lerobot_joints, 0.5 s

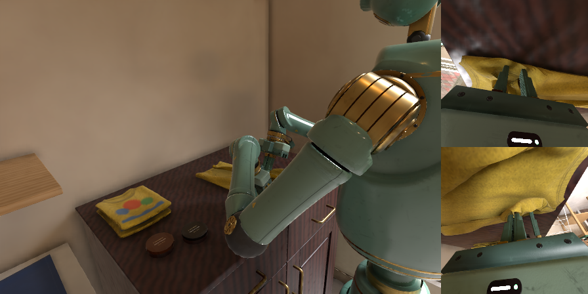R joints 40 15 -43 102 92 -113 2, 425 -1 70, 0 49 -87, -100 0 1, 2. L joints 33 25 -45 109 88 -113 2, 398 74 20, 3 -34 -94, 100 1 3, 24. Torso joints 404. Base. Camera -73 672 487, 69 -64 -35, -70 -72 -6
{"right_j1.pos": 39.6, "right_j2.pos": 14.6, "right_j3.pos": -43.0, "right_j4.pos": 101.6, "right_j5.pos": 92.5, "right_j6.pos": -112.6, "right_j7.pos": 2.4, "right_grip.pos": 2, "left_j1.pos": 33.4, "left_j2.pos": 24.8, "left_j3.pos": -45.2, "left_j4.pos": 109.0, "left_j5.pos": 87.7, "left_j6.pos": -113.0, "left_j7.pos": 1.8, "left_grip.pos": 22, "t1.pos": 403.8, "forward.pos": 0.0, "left.pos": 0.0, "turn_left.pos": 0.0}

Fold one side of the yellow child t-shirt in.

{"right_j1.pos": 34.7, "right_j2.pos": 17.6, "right_j3.pos": -38.4, "right_j4.pos": 102.3, "right_j5.pos": 92.8, "right_j6.pos": -107.7, "right_j7.pos": -6.0, "right_grip.pos": 0, "left_j1.pos": 33.4, "left_j2.pos": 24.8, "left_j3.pos": -45.2, "left_j4.pos": 109.0, "left_j5.pos": 87.7, "left_j6.pos": -113.0, "left_j7.pos": 1.8, "left_grip.pos": 22, "t1.pos": 403.8, "forward.pos": -0.1, "left.pos": 0.0, "turn_left.pos": 0.0}
